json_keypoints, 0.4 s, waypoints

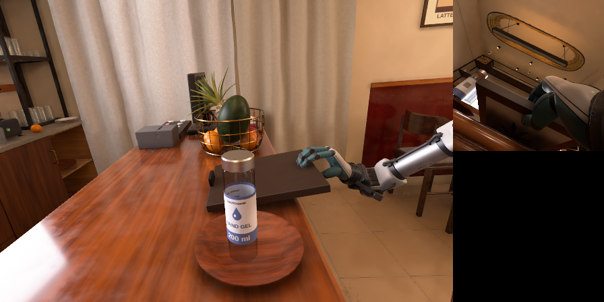R 18 -602 49, 82 -54 -15, 11 -11 99, 14, tips 15 32 124, 20 61 125, 4 62 125, -13 62 122. Camera 575 -294 325, -63 -71 -32, -73 68 -7
{"arm": {"points": [-80.9, -536.6, 67.2, 16.1, -600.2, 32.0, 20.0, -603.9, 65.8], "thumb": [15.2, 32.4, 124.1], "index": [20.5, 61.4, 124.7], "middle": [3.6, 61.8, 124.9], "ring": [-12.6, 62.1, 121.5]}}

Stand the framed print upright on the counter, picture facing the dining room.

{"arm": {"points": [-56.2, -561.7, 173.6, 32.9, -616.5, 113.9, 39.0, -622.7, 132.1], "thumb": [18.4, 62.5, 110.7], "index": [19.9, 46.4, 119.4], "middle": [4.2, 52.3, 121.4], "ring": [-12.3, 58.3, 120.4]}}
